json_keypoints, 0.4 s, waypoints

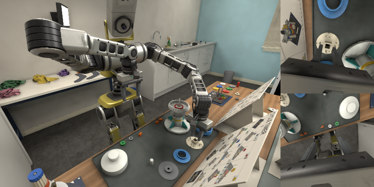R 251 -102 275, 0 0 -100, -9 -100 0, 70. L 505 113 54, 1 0 -100, -99 11 -1, 30. Base. Camera 728 -448 578, -69 58 -44, 66 75 -3
{"right": {"points": [250.8, -102.4, 394.9, 254.7, -57.4, 275.0, 246.6, -146.7, 274.8]}, "left": {"points": [504.4, 113.4, 174.3, 480.4, 115.7, 54.2, 529.7, 110.3, 54.5]}, "base": [0.0, 0.0, 0.000]}

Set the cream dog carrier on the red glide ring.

{"left": {"points": [502.5, 114.0, 145.2, 478.6, 116.3, 25.1, 527.9, 110.9, 25.4]}, "base": [-0.2, 0.0, 0.000]}
